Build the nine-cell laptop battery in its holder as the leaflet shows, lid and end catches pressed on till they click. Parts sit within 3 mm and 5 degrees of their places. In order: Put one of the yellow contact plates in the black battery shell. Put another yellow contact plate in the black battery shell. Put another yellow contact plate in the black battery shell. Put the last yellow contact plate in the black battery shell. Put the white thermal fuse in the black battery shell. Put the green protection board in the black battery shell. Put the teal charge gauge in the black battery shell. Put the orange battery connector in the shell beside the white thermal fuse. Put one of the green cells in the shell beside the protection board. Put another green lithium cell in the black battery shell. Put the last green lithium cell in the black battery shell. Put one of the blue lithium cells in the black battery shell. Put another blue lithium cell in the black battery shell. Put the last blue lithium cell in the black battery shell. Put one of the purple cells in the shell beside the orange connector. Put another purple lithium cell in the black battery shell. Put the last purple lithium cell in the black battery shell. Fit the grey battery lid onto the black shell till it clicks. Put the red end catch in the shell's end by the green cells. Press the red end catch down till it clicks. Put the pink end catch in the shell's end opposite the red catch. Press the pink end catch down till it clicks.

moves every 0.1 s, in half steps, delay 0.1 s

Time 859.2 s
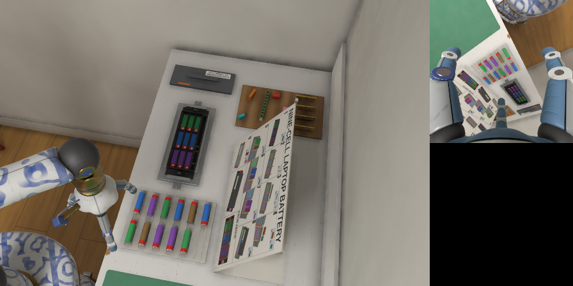C557 R446731353500600499469501595142t500418647i571541647m429541647e377663310

hold
R500496500
R500484500e500486500
R500470500e500468500
R500458500e500458500
R500450500e500458500
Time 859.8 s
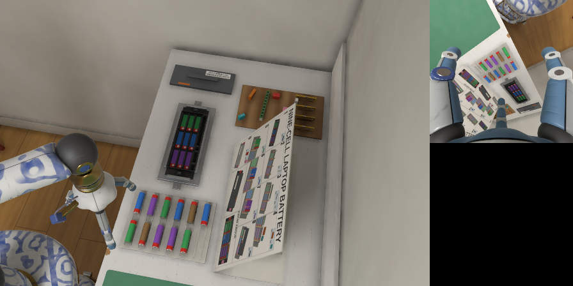C557 R446727353500600499469501595142t500418647i571541647m429541647e377660310

R500450500e500458500
R500456500e500458500
R500458500e500458500
R500458500e500458500
R500458500e500458500
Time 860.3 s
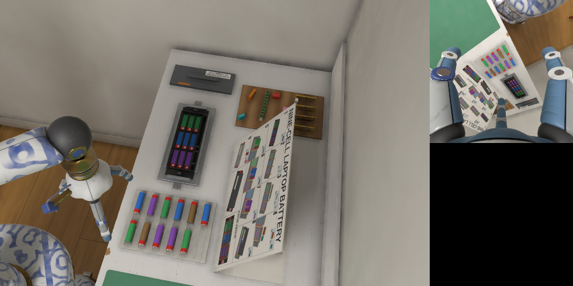C557 R446714354500600499469501595142t500418647i571541647m429541647e377648310

R500458500e500458500
R500458500e500458500
R501460498e500458500
R501466498e500458500
R500476500e500462500
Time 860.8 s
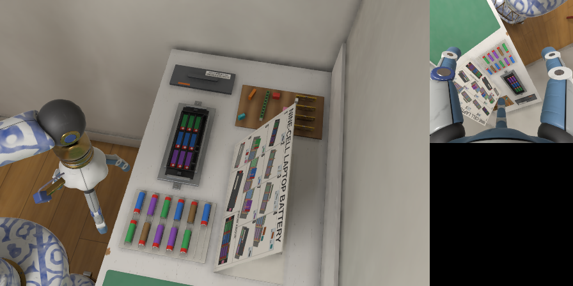C557 R446703353500600499469501595142t500418647i571541647m429541647e377637310

hold
R500498500
hold
hold
hold
hold
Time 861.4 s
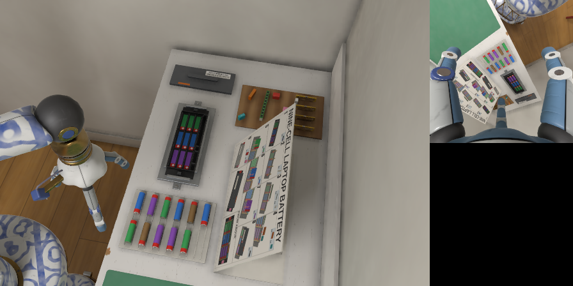C557 R446701353500600499469501595142t500418647i571541647m429541647e377632310

B501503499
B502508497
B503513494
B505518491
B506523489
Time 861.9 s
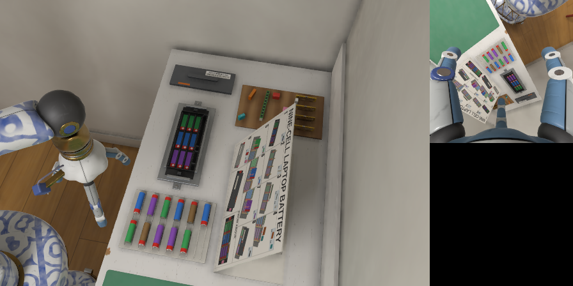C557 R446701356500600499470501595142t500418647i571541647m429541647e377632313

B508529487
B509534485
B510538483
B511542481
B513545479
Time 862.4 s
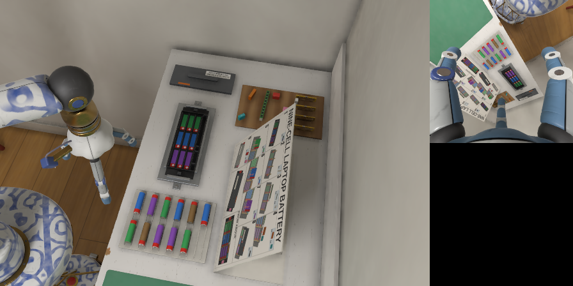C557 R448701370500600499476500597142t500418647i571541647m429541647e376632330

B514549477
B514552476
B515555475
B516557474
B517559473
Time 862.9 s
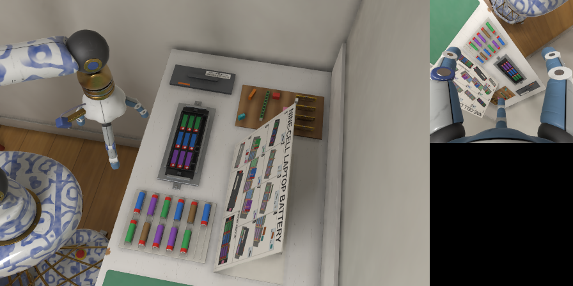C557 R452700391500600499485500599142t500418647i571541647m429541647e377632356

B517560473
B517561472
B517561472
B517561472
B517561472
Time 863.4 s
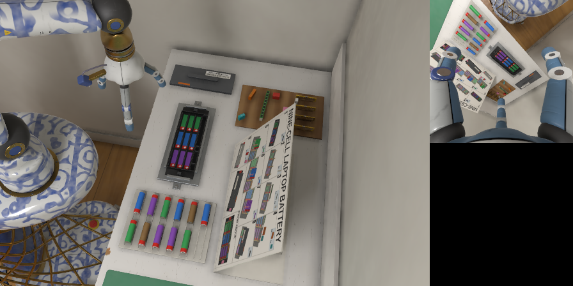C557 R459700416500600499495501600142t500418647i571541647m429541647e381632389

B517560473
B516557474
B515556474
B515554475
B514550478
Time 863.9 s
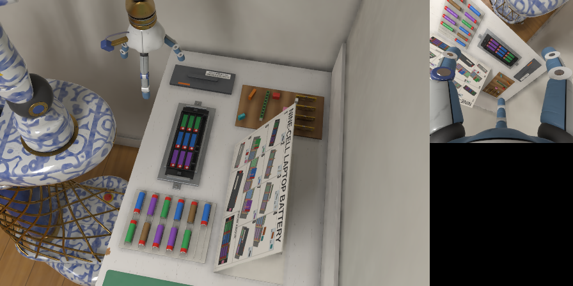C557 R469700439499600499505501600142t500418647i571541647m429541647e388632420

B513547479
B512543480
B511539482
B509535484
B508531486
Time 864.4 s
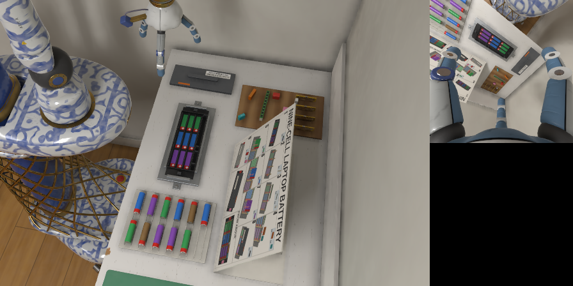C557 R478701455499600499513501599142t500418647i571541647m429541647e396632444

B507526488
B505520491
B504515493
B502510496
B501504498
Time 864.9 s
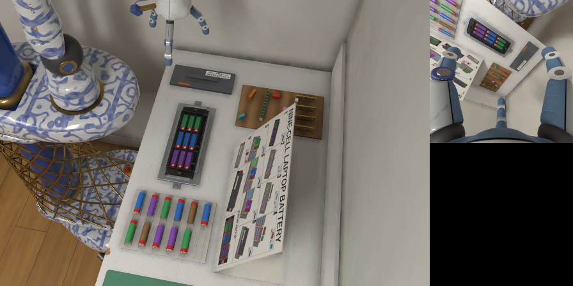C557 R482700463499600499516501599142t500418647i571541647m429541647e401632456

B505502500
B514505500
B525509500
B532512499
B534513499
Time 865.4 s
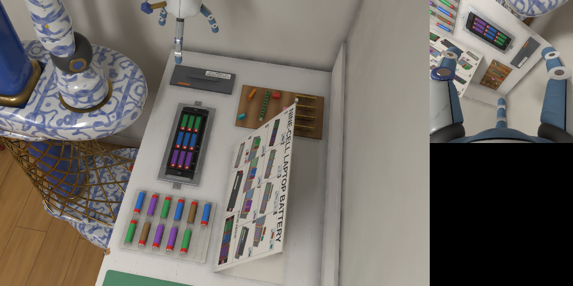C557 R490700465500600500517501599142t500418647i571541647m429541647e407632458

B531512500
B525509500
B515506500
hold
hold
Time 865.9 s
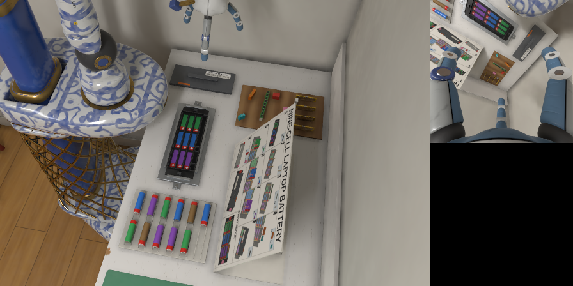C557 R505701467499600500517501599142t500418647i571541647m429541647e423632461

hold
hold
hold
hold
hold
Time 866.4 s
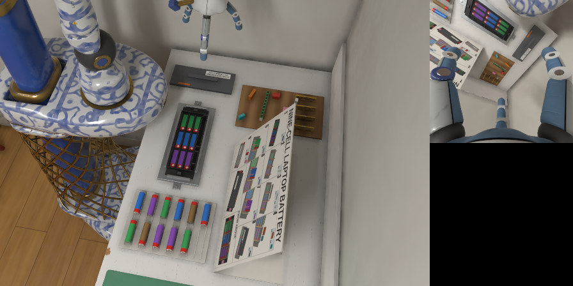C557 R504700467499600500517501599142t500418647i571541647m429541647e423632461

hold
R504500501t500505500i496498500m504498500
R510500502t500510500i491495500m509495500
R523500504t500511500i490494500m510494500
R533500505t500510500i491495500m509495500
R544500507t500507500i491495500m509495500
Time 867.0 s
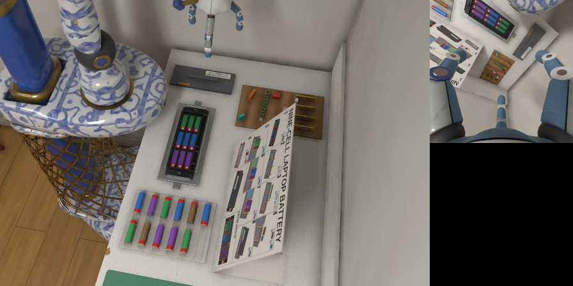C557 R507701468499600500517501599125t500429647i561535647m439535647e425632462

R548500509t500505500i491495500m509495500
R550500510t500505500i491495500m509495500
R548500509t500506500i491495500m509495500
R548500509t500507500i491495500m509495500
R550500508t500508500i491494500m509494500
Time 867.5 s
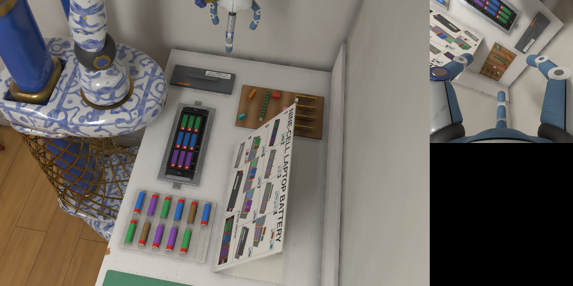C557 R520701470499600499517501599098t500439647i548528647m452528647e438633469

R550504508t500508500i490494500m510494500
R548510509t500508500i490494500m510494500
R548520511t500508500i489494500m511494500
R550530508t500509500i489494500m511494500
R550540508t500512499i489494499m511494499
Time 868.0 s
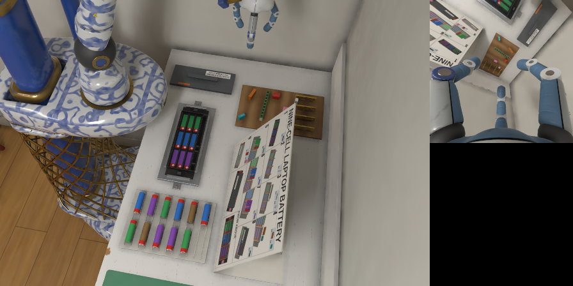C557 R534704473499600499517501599067t500452647i533519647m467519647e452636474

R548552509t500512499i489493499m511493499
R548564509502500498500t500512500i489494500m511494500
R548576509t500512500i490494500m510494500
R550588510t500511500
R550598510t500512500i495497500m505497500e558540521
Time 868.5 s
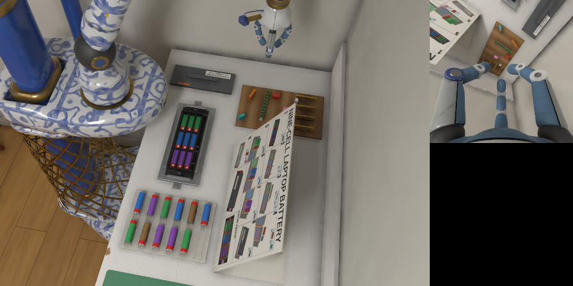C557 R547721475499600500517500599030t500471647i517510647m483510647e466642478

R550604508t500512500i497498500m504498500e560544521
R548608509t500503499i494497498m506497498e561550517
R550612508t500513493i480488488m520488488
R550612508t500503500i499500500m499500500
R550608510t500508498i493496496m507496496
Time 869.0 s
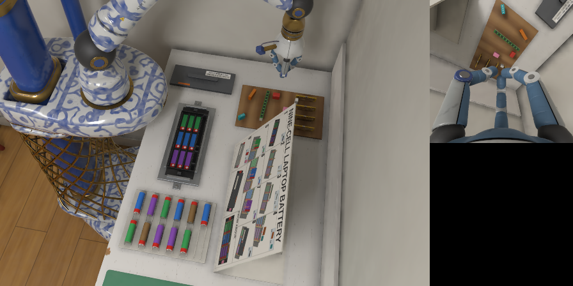C557 R561751477499600500517500599001t500487643i506502643m494502643e484656483

R550602510t500513494i483492488m517492488
R550594508t500496502i505503502m496503502
R548584509t500495503i507505504m493506504
R548570511
R550560510i504503502m496503502
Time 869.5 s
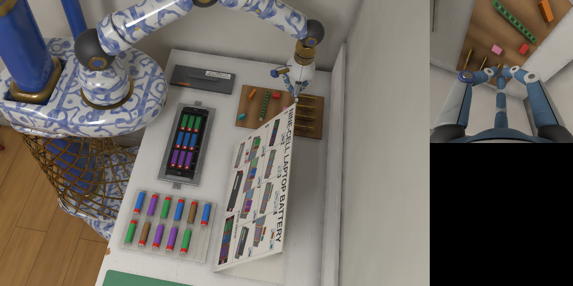C557 R574777480499600500517500599009t500486646i510505645m490506645e500677483

R550546508
R546534507
R533524507
R521514505
R509506503
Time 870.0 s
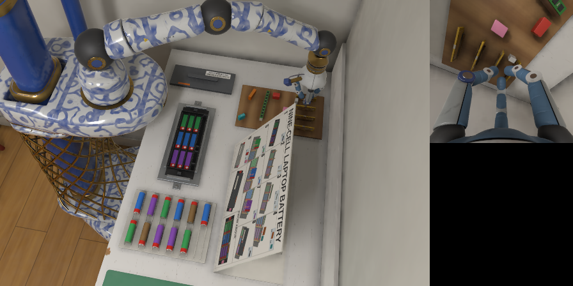C557 R585787482499600500517500599013t500485646i513507647m487507646e508698481

R502502500
hold
R500500500
R500500500500500498500
hold
hold
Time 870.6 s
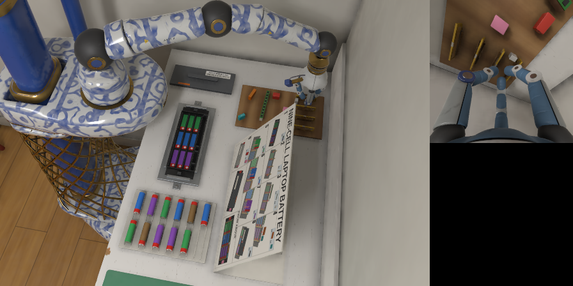C557 R586788482500600500517500599013t500485646i513507647m487507646e508700481

hold
R499500496
R498500490
R500504488
R500508488
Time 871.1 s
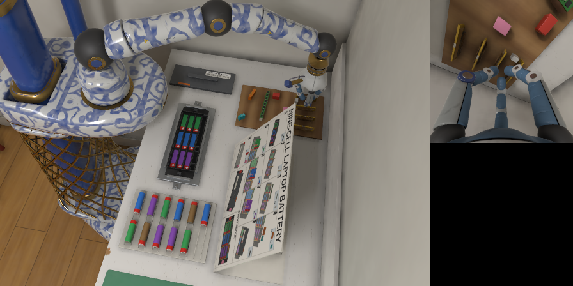C557 R586788481500600500517500599013t500485646i513507647m487507646e508699481

R499512492
R499516496
R500518498
R500516498
R500508500502500500500
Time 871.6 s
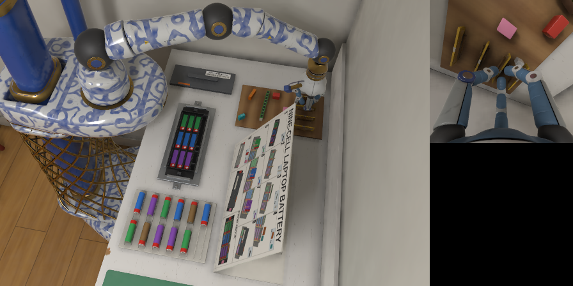C557 R586792479500600500517500599013t500485646i513507647m487507646e509701480

R500502500
hold
R500500500
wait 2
Rt500504500i496498500m504498500
hold
Rt500504500i495498500m504497500
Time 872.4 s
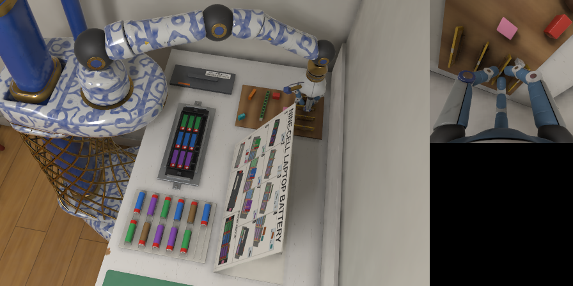C557 R586793479500600501517499599012t500486646i512507647m488507647e509702479

Rt500504500i495497500m504497500
Rt500499500i495497500m505497500
Ri495496499m505497499
Rt500504498i496497497m504497497
Rt500509496i493495494m507496494
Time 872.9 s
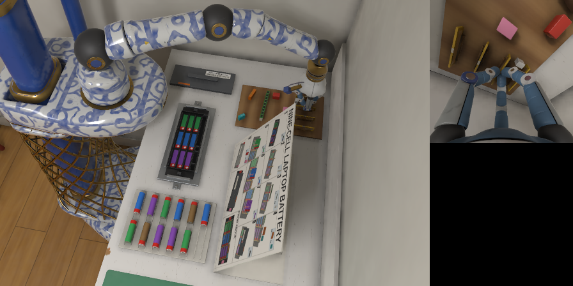C557 R586793479500600501517499599004t500487647i507504648m493504648e509702479

Rt500512495i489494492m511494492
hold
hold
hold
R500492500
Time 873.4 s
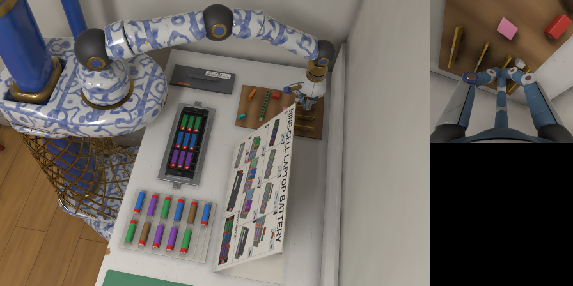C557 R586793479500600501517499599000t500490646i506504646m494504646e509702479

R498484500
R494466499
R485452494e488452512
R457458482
R427472473498500502500
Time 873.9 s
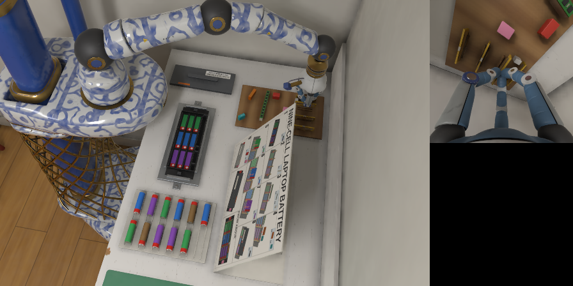C557 R584786479501600501517499599000t500490646i506505646m494504646e507696480

R403484463499500504500
R392494456
R387500453501500504500
R387502449
R390502444499500506500
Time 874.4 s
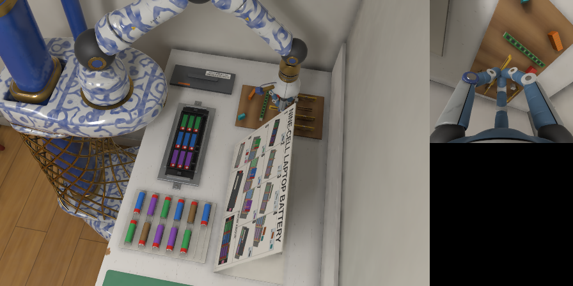C557 R559782469499600501517499599000t500490646i506505646m494504646e496670480

R390500442e462450478
R392500442
R393500438499500504500
R396500433499500506500
R398500433
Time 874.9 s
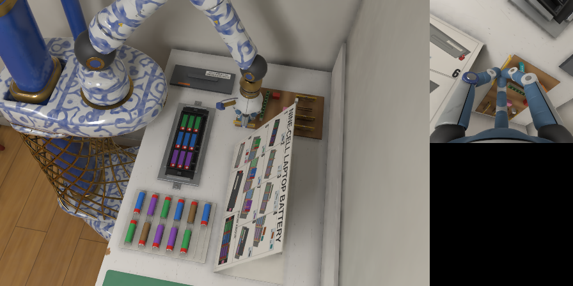C557 R529782453497600501517500599000t500490646i506505646m494504646e484655471

R398502431499498504500
R400502429499498504500
R403502426501500504500
R405504424501500504500e476488453
R407510423499500504500e482496452
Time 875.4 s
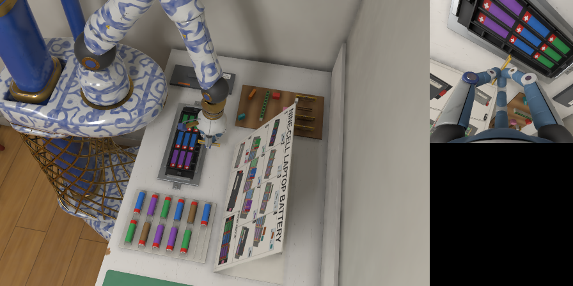C557 R502783434494600501516500599000t500490646i506505646m494504646e475648457

R418514430499500504500
R439516445499500504500
R460516466
R481512485
R495506495
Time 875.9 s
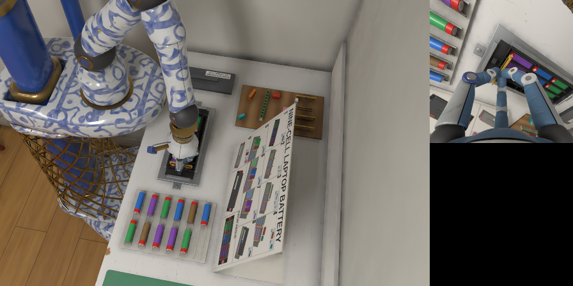C557 R482786419492600501516500599000t500490646i506505646m494504646e471648445

hold
hold
hold
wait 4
R498500502
R497500507498502500500
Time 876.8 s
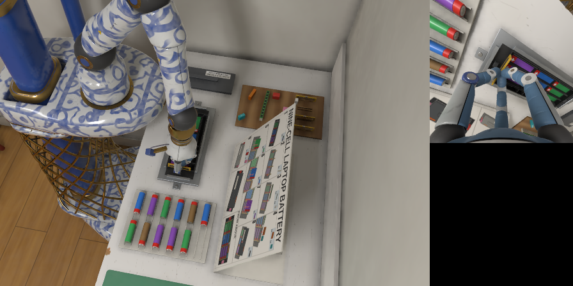C557 R482787418492600501516501599000t500490646i506505646m494504646e472649444

R495500509
R495502509498500500500
R497504507498500502500
R498506502
R500506500
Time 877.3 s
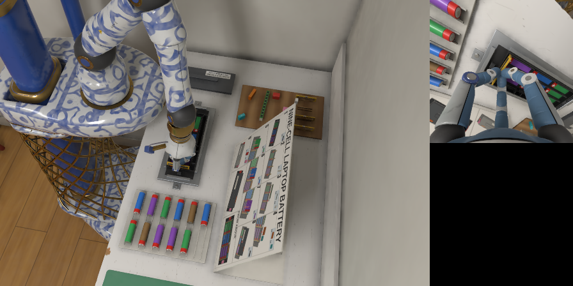C557 R481788420491600499517502599000t500490646i506505646m494504646e472649446

R502506500
R504504499
R502504500499500496500
R498504500498500488500
R494506501498500484500
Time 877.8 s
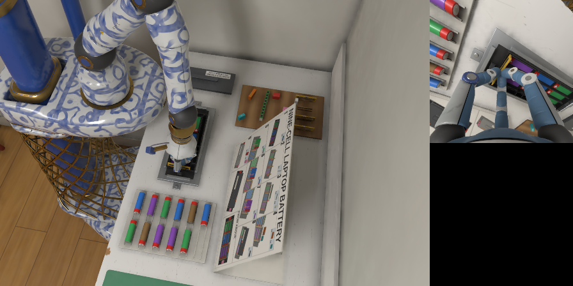C557 R481789420491600499517503599000t500490646i506504646m494504646e473650444

R496508499498500490500
R498508498499500496500
R498504500500500498500
hold
R500500500
